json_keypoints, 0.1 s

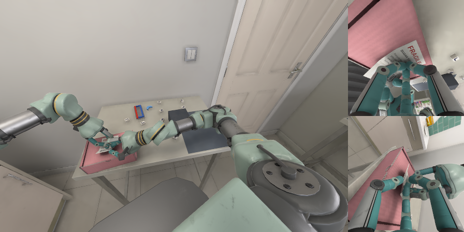R 482 35 967, 48 78 -41, 79 -16 60, 15, tips 0 -15 146, 14 8 147, -14 8 146. L 539 38 945, -16 -31 -94, 97 -24 -8, 0, tips 0 8 146, 4 -5 145, -9 -5 147. Base. Camera 97 -45 1405, 63 -40 -67, -53 -85 0
{"right": {"points": [424.6, -57.7, 1016.9, 468.1, 38.2, 956.9, 495.3, 32.5, 977.5], "thumb": [0.0, -14.6, 146.2], "index": [13.6, 7.7, 146.6], "middle": [-13.6, 7.9, 146.4]}, "left": {"points": [558.3, 75.6, 1057.9, 549.4, 35.7, 944.6, 529.6, 40.7, 946.3], "thumb": [0.0, 7.6, 146.1], "index": [4.5, -4.7, 145.1], "middle": [-9.5, -4.9, 147.3]}, "base": [0.0, 0.0, 0.000]}

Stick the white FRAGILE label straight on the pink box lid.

{"right": {"points": [421.0, -56.5, 1020.6, 463.5, 40.2, 961.0, 491.0, 34.5, 981.7], "thumb": [0.0, -14.4, 146.2], "index": [13.8, 7.3, 146.4], "middle": [-13.6, 7.8, 146.3]}, "left": {"points": [558.8, 75.0, 1048.9, 554.2, 34.7, 935.0, 525.6, 41.8, 937.5], "thumb": [0.0, 14.2, 149.1], "index": [15.5, -3.7, 149.1], "middle": [-8.3, -4.8, 147.0]}}
